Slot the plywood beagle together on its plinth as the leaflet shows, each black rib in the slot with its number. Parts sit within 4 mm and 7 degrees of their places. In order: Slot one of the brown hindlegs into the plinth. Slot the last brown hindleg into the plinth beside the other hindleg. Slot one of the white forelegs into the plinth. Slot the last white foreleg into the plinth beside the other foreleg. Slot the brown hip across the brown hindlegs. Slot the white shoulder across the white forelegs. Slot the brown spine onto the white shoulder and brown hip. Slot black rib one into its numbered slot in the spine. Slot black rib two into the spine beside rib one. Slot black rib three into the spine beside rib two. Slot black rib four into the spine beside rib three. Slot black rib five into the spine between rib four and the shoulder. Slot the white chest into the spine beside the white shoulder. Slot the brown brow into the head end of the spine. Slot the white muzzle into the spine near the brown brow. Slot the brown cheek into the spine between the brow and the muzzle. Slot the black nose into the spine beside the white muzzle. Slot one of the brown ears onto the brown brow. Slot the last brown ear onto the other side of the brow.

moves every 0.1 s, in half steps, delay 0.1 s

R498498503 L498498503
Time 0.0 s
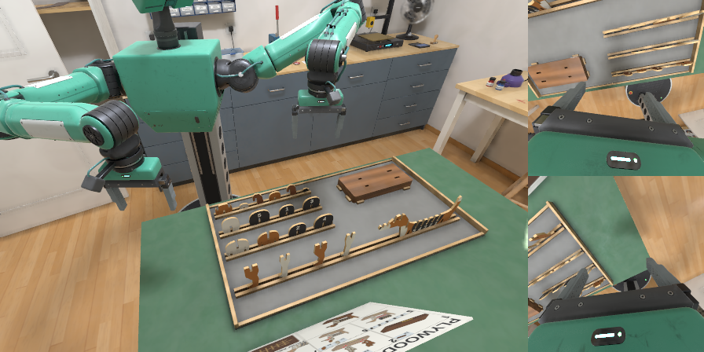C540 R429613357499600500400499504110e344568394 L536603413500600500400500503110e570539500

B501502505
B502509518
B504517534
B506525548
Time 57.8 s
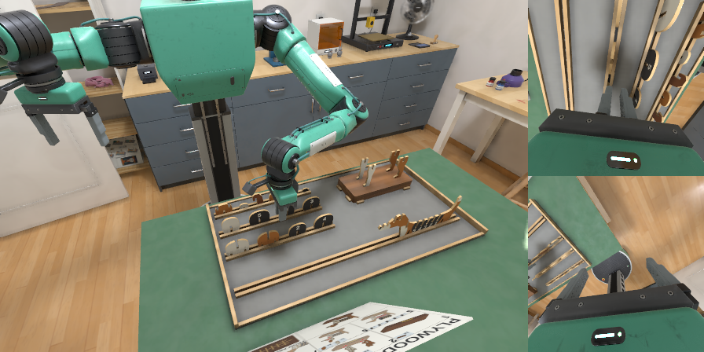C540 R394579376499600501400499508110e310543409 L506649376501600501468500595016e568603448

L460522470
L483522486
L495518496
L499510502
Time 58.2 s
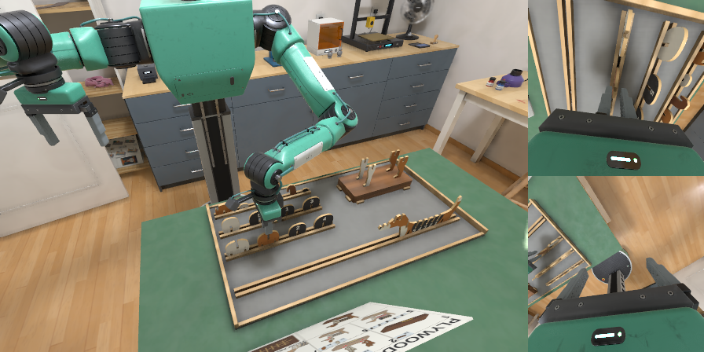C540 R394579376499600501400499508110e310543409 L498654370501600500468500595016e558605441

L502504504499500502500
hold
hold
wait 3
L505500504
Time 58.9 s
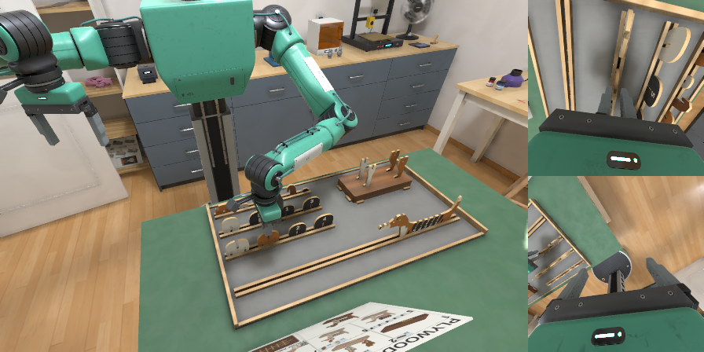C540 R394579376499600501400499508110e310543409 L498655370501600500468500595016e558606441

hold
hold
hold
L500502503
L500510503
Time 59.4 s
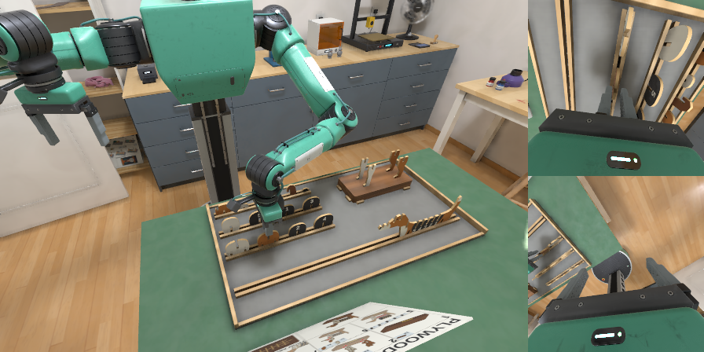C540 R394579376499600501400499508110e310543409 L498655370501600500468500595016e558606442

L502518501
L502524501
L502526501
L502526501
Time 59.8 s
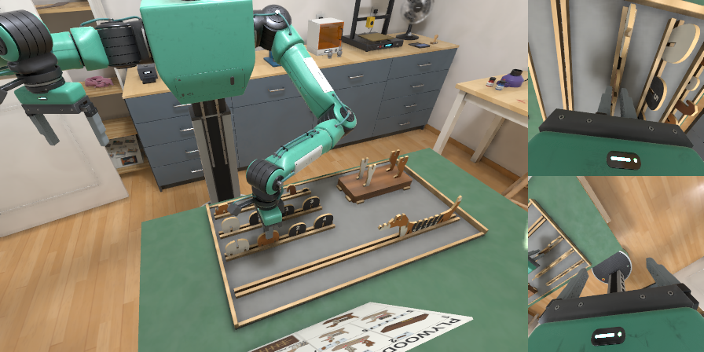C540 R394579376499600501400499508110e310543409 L498659370501600500468500595016e558607442

L500520503
L502514504
hold
hold
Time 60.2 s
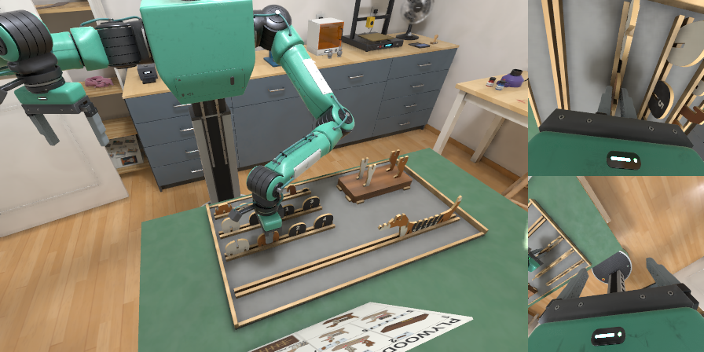C540 R394579376499600501400499508110e310543409 L498664370501600500468500595016e557609443

L500498503500500500484
hold
hold
L500498503
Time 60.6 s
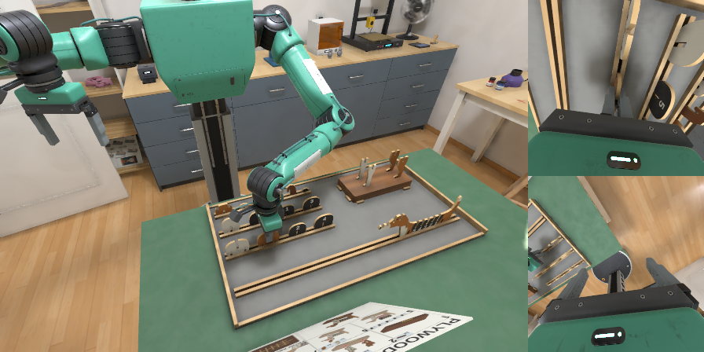C540 R394579376499600501400499508110e310543409 L498664370501600500468500595006e557609443

hold
hold
L500484503
L502464504
L513440510500498500500
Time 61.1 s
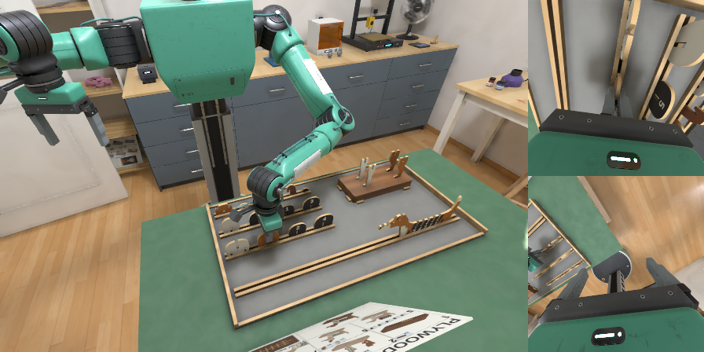C540 R394579376499600501400499508110e310543409 L498663370501600500468500595006e557608443

L525424517500494500500
L548418530500488500500
L569422545500482500500
L584430552500476500500e571472546
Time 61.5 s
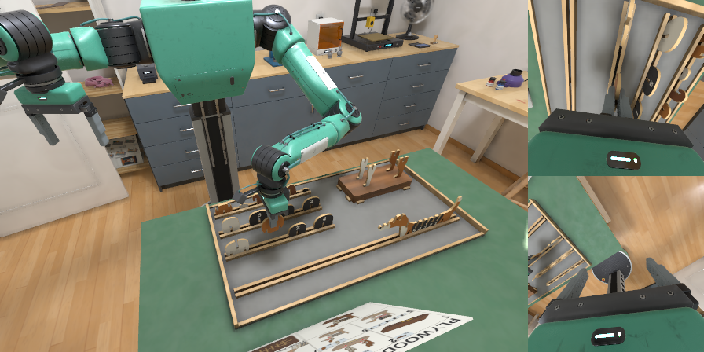C540 R394579376500600501400499508110e310543409 L506646375501600500462501593006e568603447

L592442555502470501500e581454552
L595454557502462501500e580454561
L598460560500458500500
L601468562501456498500
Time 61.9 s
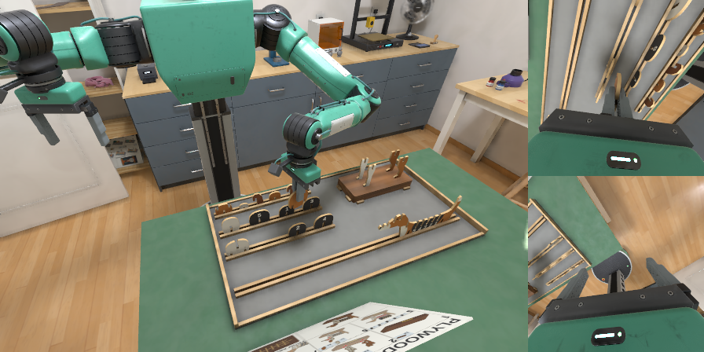C540 R394579376499600501400499508110e310543409 L523635385501600500443501582006e581596457

L601474562503456500500
L601478562502456501500
L603482564500456500500
L603484564500456500500
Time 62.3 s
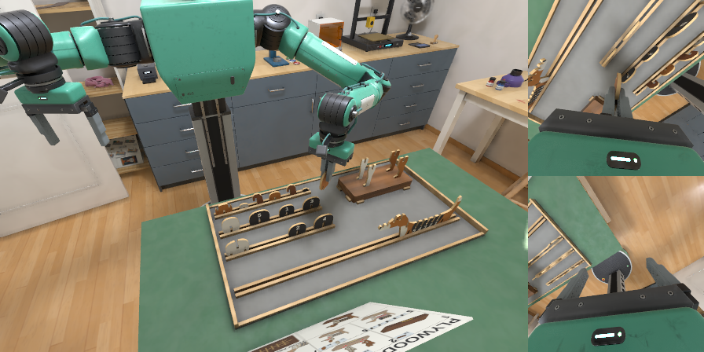C540 R394579376499600501400499508110e310543409 L546629398500600500419500559006e594591476

L601488562500456500500
L604490562501456498500
L601492562501456498500
L601494562500456500500
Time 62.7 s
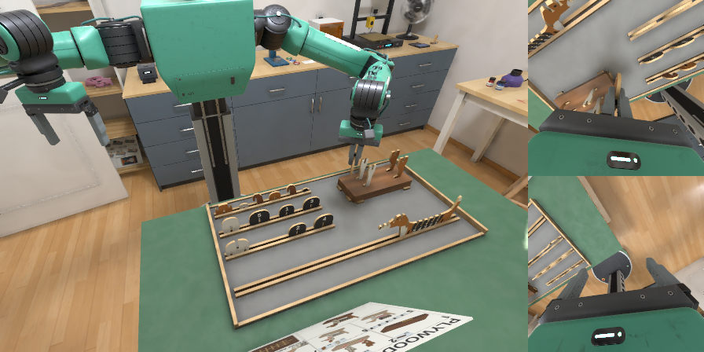C540 R394579376499600501400499508110e310543409 L569626411501600501404500529006e603582497

L601498562500456500500
L601500562500458500500
L600500561500460500500
L602500561500464500500
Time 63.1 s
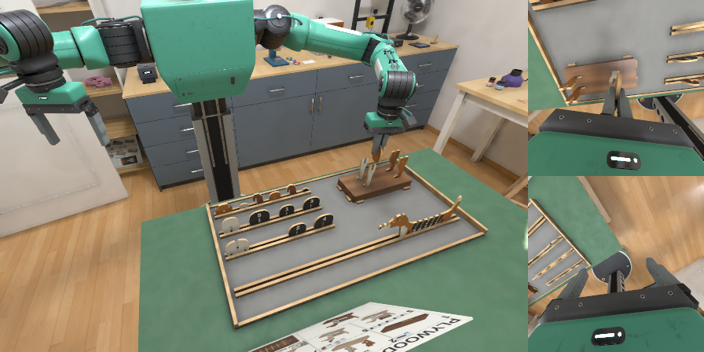C540 R394579376499600501400499508110e310543409 L591626425500600501400500496006e606570517

L596502559501470498500
L583504550501478498500
L565506541500484500500
L540512527
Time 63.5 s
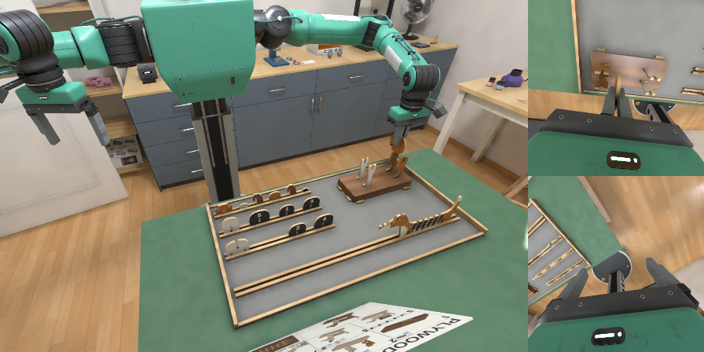C540 R395579376499600501400499508110e310543409 L613627437500600502404500472006e606558528

L517516514500496497500
L505514507
L500508503500500500500
hold
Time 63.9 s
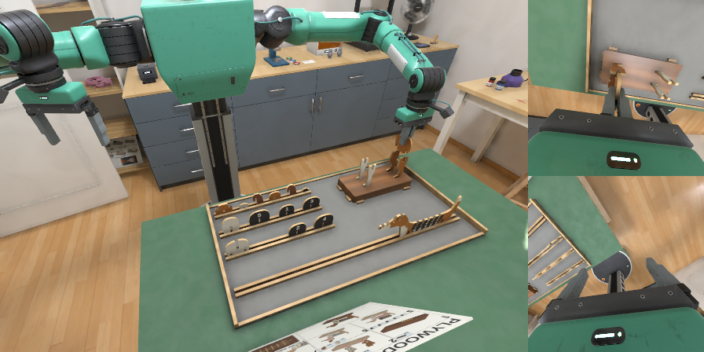C540 R395579376499600501400499508110e310543409 L619631441501600502405501468006e606555531

L497500500
hold
hold
hold
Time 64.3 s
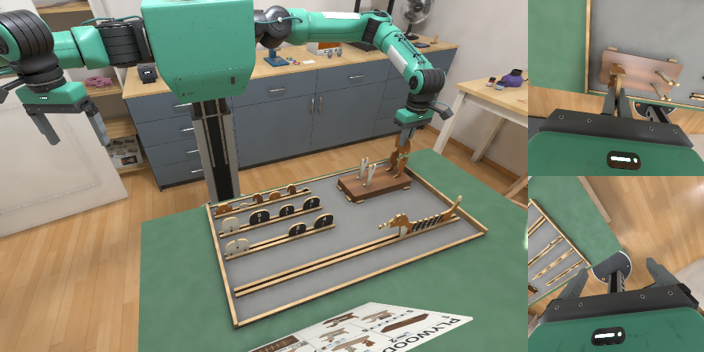C540 R395579376499600501400499508110e310543409 L619631441500600502405501468006e606556530

hold
hold
L496496502
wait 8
L499500502
L499504502
L499508502
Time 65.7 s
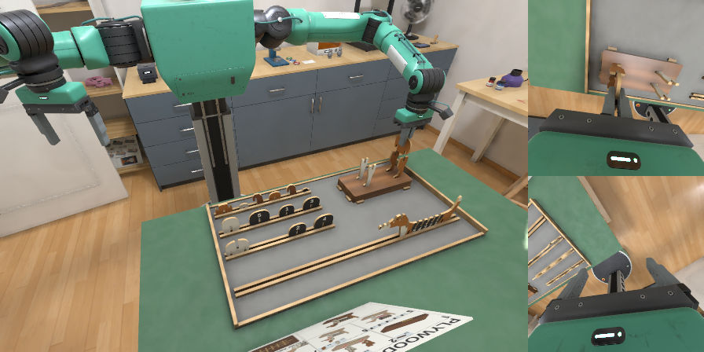C540 R395579376499600501400499508110e310543409 L619631441500600502405501468006e606556530

L499510502
L499510502
L499508502
L499508502
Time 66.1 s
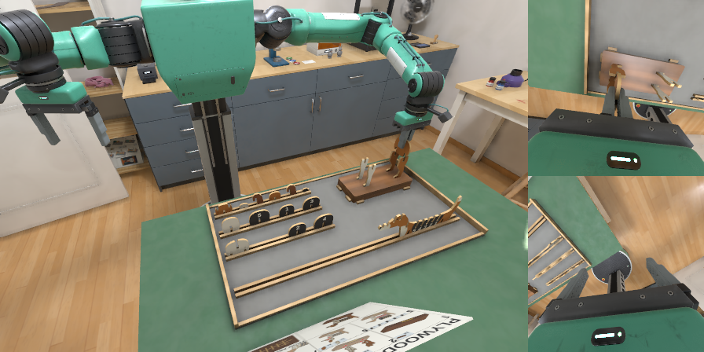C540 R395579376499600501400499508110e310543409 L619634441500600502405501468006e606557530

L499508502
L499508502
L499508502
L496508502
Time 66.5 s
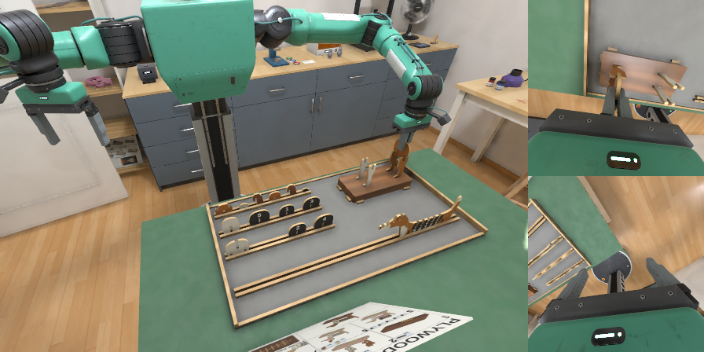C540 R395579376499600501400499508110e310543409 L619636441500600502405501468006e606558530

L496508502
L499506502
L499506502
L499508502
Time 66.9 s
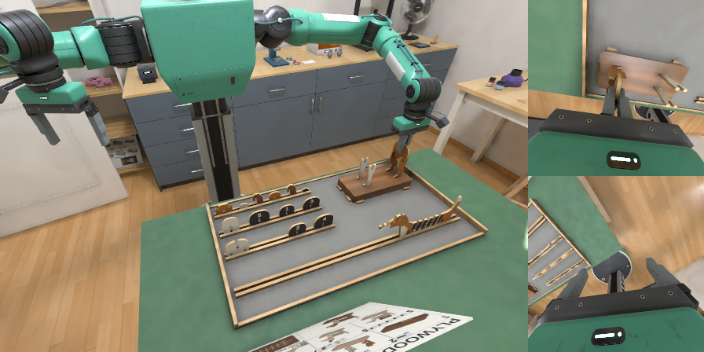C540 R395579376499600501400499508110e310543409 L619638441500600502405501468006e606558529

L499508502
L499508502
L499508502
L499508502
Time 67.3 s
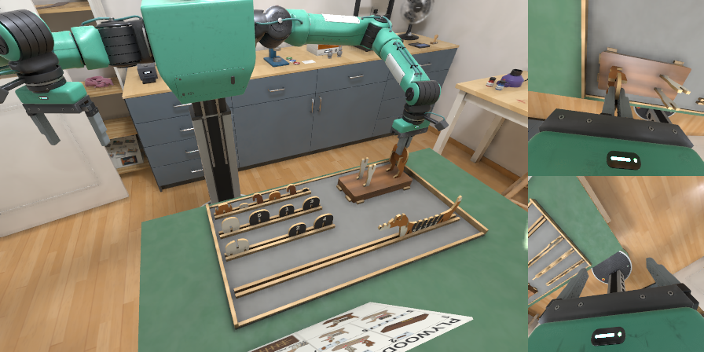C540 R395579376499600501400499508110e310543409 L619640440500600502405501468006e606559529

L499506502
L498506503
hold
L499498502
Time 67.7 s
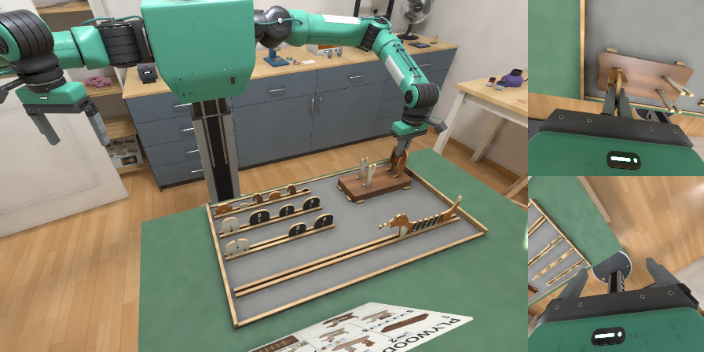C540 R395579376499600501400499508110e310543409 L619642441500600502405501468006e606560529

hold
L499498502
hold
hold
hold
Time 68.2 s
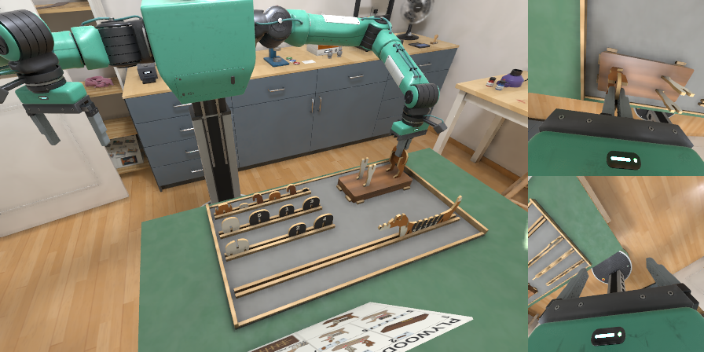C540 R395579376499600501400499508110e310543409 L619642441500600502405501468006e606560529

L499498502500500500510
L499498502500500500508
hold
hold
hold
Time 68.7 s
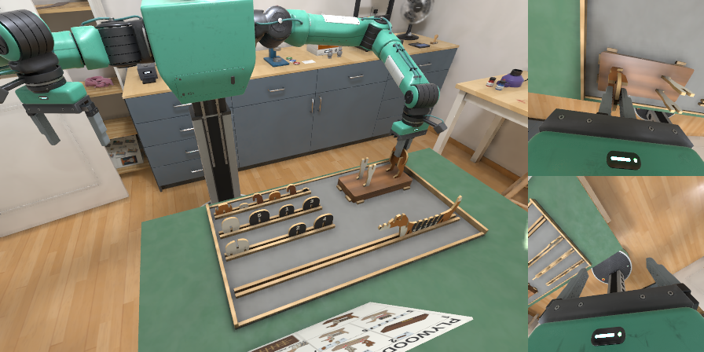C540 R395579376499600501400499508110e310543409 L619642441500600502405501468014e606560529

L499488502
L499474502
L498458503
L496448502
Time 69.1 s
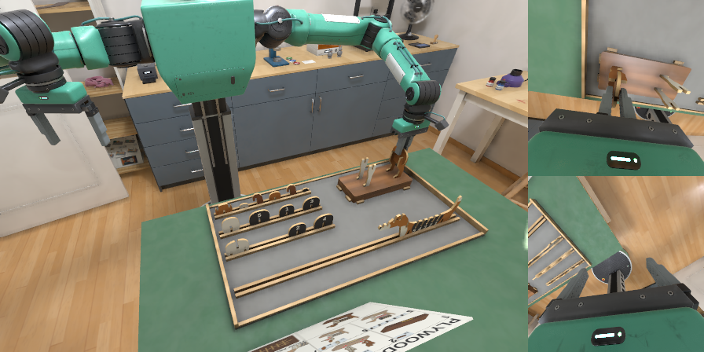C540 R395579376499600501400499508110e310543409 L619637441500600502405501468014e606558529

L482452494500502500500
L464464481500506500503
L438480469500512500500
L414492454500518500500
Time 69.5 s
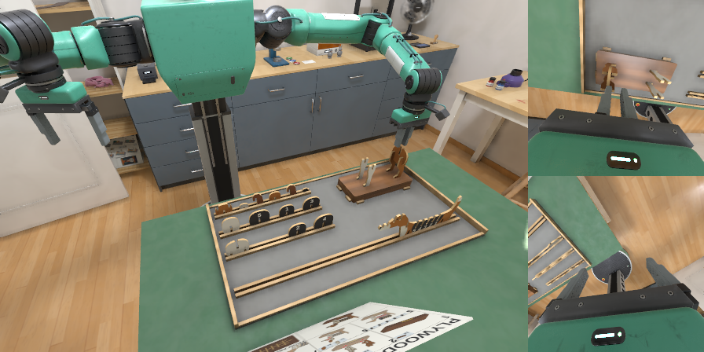C540 R394579376499600501400499508110e310543409 L611630436500600501404501473017e606559528

L401498447500524500500
L394504444500530500500
L394508444500534500500
L394510444500536500500
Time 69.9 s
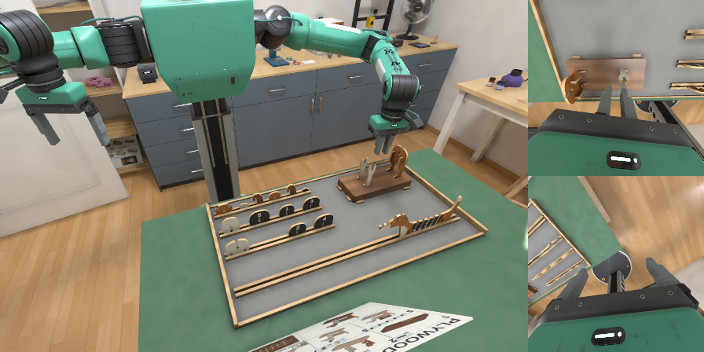C540 R395579376499600501400499508110e310543409 L591630426501600501400501491017e606570519

L394512444499538502500
L394512444497538500500e479556414
L394512444498538499500
L394512444500538500500
